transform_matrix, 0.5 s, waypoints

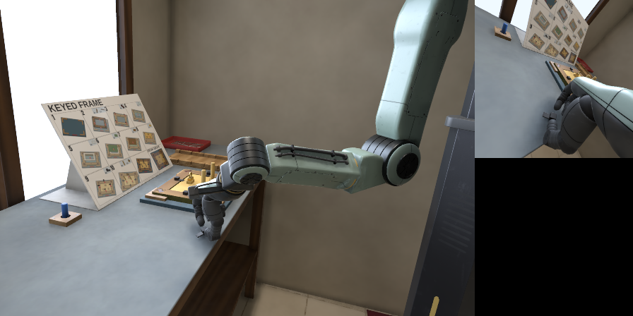R 269 409 -3, 10 -2 -99, 99 -3 10, 13, tips 22 33 129, 23 79 130, 8 53 89, -14 48 79. Base. Camera -340 678 374, 84 -47 -28, -47 -88 7
matrix: 0.027 0.995 0.099 0.269 1.000 -0.026 -0.018 0.409 -0.015 0.099 -0.995 -0.003; gripper: 0.013; thumb: 0.022 0.033 0.129; index: 0.023 0.079 0.130; middle: 0.008 0.053 0.089; ring: -0.014 0.048 0.079
base: 0.000 0.000 0.000

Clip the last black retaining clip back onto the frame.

matrix: 0.028 0.995 0.098 0.269 0.999 -0.026 -0.019 0.409 -0.016 0.099 -0.995 -0.005; gripper: 0.006; thumb: 0.022 0.038 0.129; index: 0.023 0.074 0.130; middle: 0.007 0.053 0.089
